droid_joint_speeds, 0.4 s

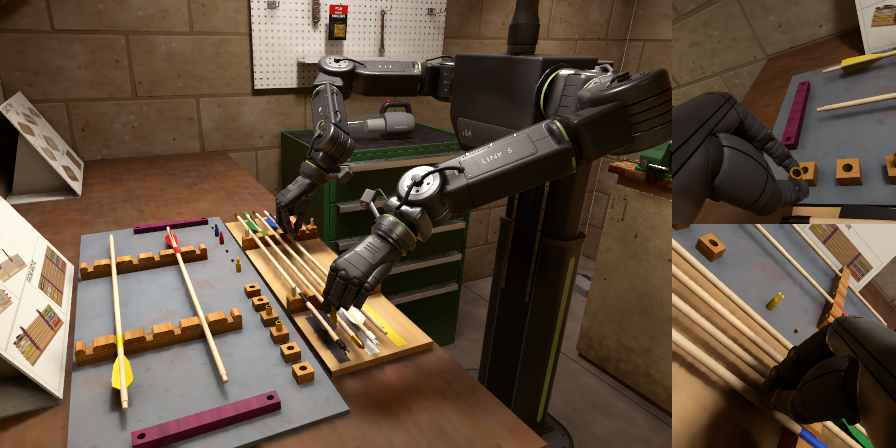R joints 94 22 -115 93 52 -60 90, 585 -44 59, 0 0 -100, 100 -1 0, 0, tips 13 37 104, 20 43 105, 6 43 105, -8 34 51, -18 34 46. L joints 99 52 -123 87 39 -37 106, 667 323 96, 32 -20 -93, -86 -47 -20, 2, tips 13 -27 105, 14 -45 106, 5 -37 58, -8 -35 51, -18 -33 47. Torso joints 781. Base. Camera 917 848 445, -41 -84 -36, -90 43 1

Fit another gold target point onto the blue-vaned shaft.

[0.00, 0.00, 0.00, 0.00, 0.00, 0.00, 0.00, 0.99, 0.000, 0.000, 0.000, 0.000, 0.000, 0.000, 0.000, 0.000, 0.000, 0.000, 0.000, 0.000, 0.000, 0.000, 0.000, 0.04, 0.01, 0.00, 0.17, -0.06, -0.36, -0.40, 0.99, 0.000, 0.000, 0.000, -0.002, -0.003, 0.002, 0.000, 0.000, 0.000, 0.000, 0.000, 0.000, -0.001, -0.003, -0.002, -0.001, 0.000, 0.000, 0.000]
